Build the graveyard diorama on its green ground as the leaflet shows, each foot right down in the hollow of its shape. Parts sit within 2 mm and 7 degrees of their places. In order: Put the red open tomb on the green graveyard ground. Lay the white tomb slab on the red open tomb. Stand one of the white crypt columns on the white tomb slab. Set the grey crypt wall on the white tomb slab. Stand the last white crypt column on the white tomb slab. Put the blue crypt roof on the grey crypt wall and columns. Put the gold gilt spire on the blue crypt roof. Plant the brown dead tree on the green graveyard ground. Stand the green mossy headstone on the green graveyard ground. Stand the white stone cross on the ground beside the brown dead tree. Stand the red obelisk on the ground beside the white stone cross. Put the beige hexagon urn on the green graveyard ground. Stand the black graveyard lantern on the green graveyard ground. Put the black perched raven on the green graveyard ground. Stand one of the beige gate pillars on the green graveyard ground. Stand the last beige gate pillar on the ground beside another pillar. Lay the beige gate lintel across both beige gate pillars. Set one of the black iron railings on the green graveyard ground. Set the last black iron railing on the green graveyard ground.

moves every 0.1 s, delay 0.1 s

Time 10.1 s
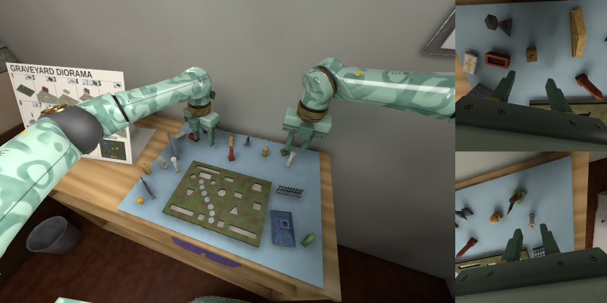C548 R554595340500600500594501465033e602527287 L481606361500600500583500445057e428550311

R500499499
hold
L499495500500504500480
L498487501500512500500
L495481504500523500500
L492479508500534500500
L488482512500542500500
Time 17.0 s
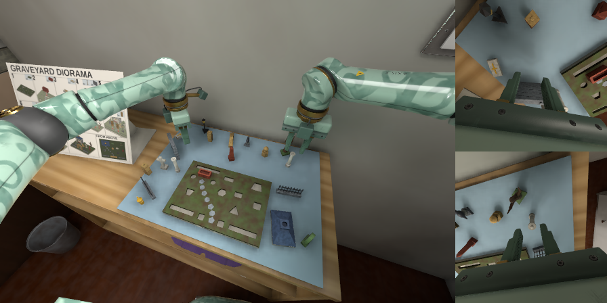C548 R554595340500600500594501465033e602527287 L464601362502600499540498408039e415548308

L481515532501477501500
L489512518502484501500
L496506507
hold
L500500500500500500500
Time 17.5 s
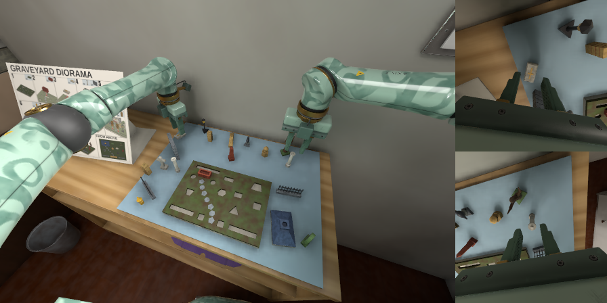C548 R554595340500600500594501465033e602527287 L455606376501600500569499428039e424549311

hold
hold
hold
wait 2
L500499498
hold
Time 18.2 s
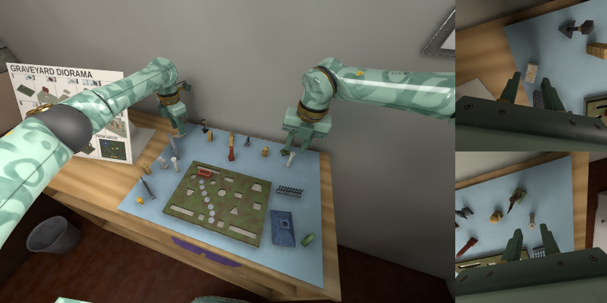C548 R554595340500600500594501465033e602527287 L455607377501600500569499428039e424549311

hold
hold
L500508500
L500517500500501500500
L500518500
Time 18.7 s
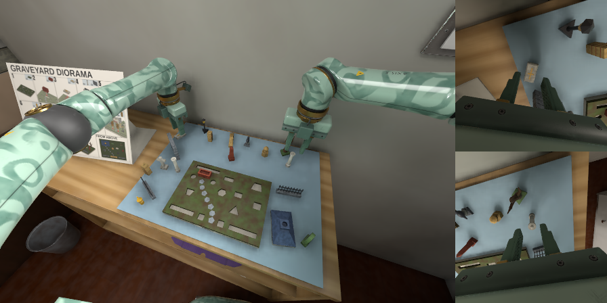C548 R554595340500600500594501465033e602527287 L455608376501600500569499428039e424549311

L500513500
L500507500
L500503500501500500461
hold
hold
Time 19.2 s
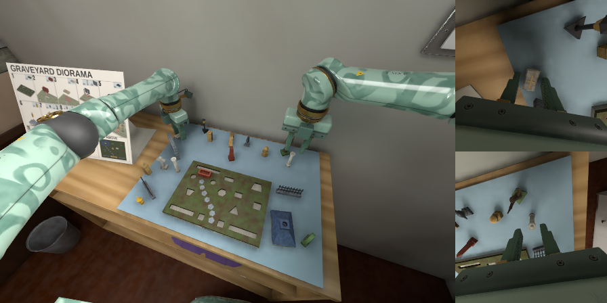C548 R554595340500600500594501465033e602527287 L455614377501600500569499427024e425552310

hold
L500498498500501500500
L503491494500506500500
L508483486500512500500
L517478472500520500500
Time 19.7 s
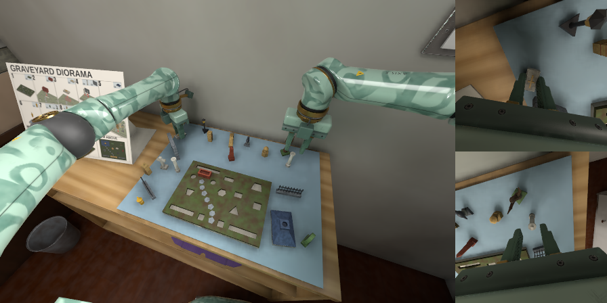C548 R554595340500600500594501465033e602527287 L456612375501600500565499424021e424552310

L524478458500526500500
L529482450499529500500
L531485447499529500500
L532489446499529500500
L532491446499529500500
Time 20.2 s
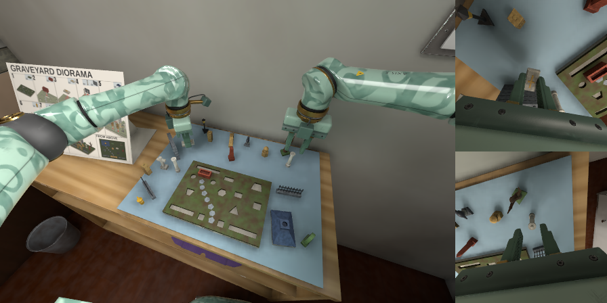C548 R554595340499600500594501465033e602527287 L469602353501600501523501403021e412551307

L532496445498530500500
L530500449499530500500
L523506461499525500500
L515510475499519500500
L508508487499511500500
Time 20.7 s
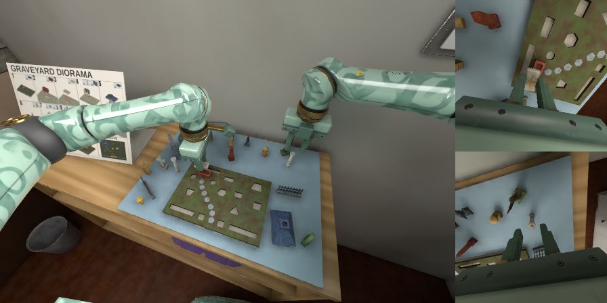C548 R554595340499600500594501465033e602527287 L483602329501600500475501403021e413552307

L503503496
hold
hold
R501508499 L500501499
R502516499 L500503499
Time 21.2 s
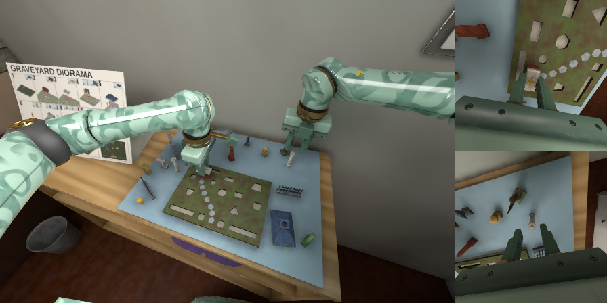C548 R554595340499600500594501465033e602527287 L484604327502600500469500405021e414554307

R502517499 L500504500
R501512499 L500504500
R500507499 L500504499
R500503499 L500503499
hold
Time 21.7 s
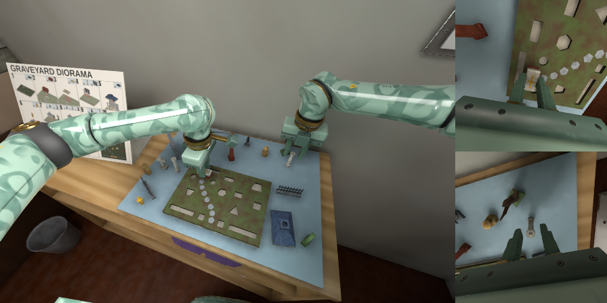C548 R555602340500600500594501465033e602531287 L484606327501600500469500405021e414555306

L500500500
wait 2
R500500500500500500467 L500500500500501500510
hold
L500500499
hold
